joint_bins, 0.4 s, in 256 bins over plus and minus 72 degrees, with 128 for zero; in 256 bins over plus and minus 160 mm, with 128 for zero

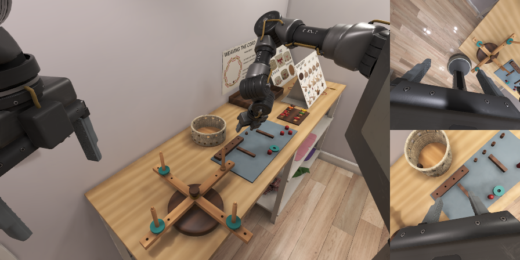R joints 96 48 -138 129 -76 -44 52, 395 -457 992, 28 -41 -87, -84 -55 0, 61. L joints 134 14 -131 74 -78 48 139, 588 235 1352, 0 0 -100, 0 -100 0, 110. Torso joints 893. Camera 367 357 1552, 25 -78 -58, -96 -28 -5

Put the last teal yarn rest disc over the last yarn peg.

126 150 122 129 129 122 131 142 128 127 127 127 128 129 127 255 126
